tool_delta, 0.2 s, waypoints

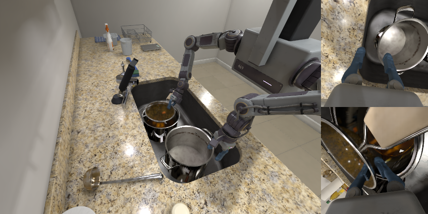R 75 700 796, -48 79 -38, 62 61 49, 1. L 232 544 346, -24 97 -8, -34 -1 94, 40. Base. Camera 901, 1 66 75, 100 -1 0

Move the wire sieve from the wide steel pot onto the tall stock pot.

R498495496500500500499 L500500500 B500500500
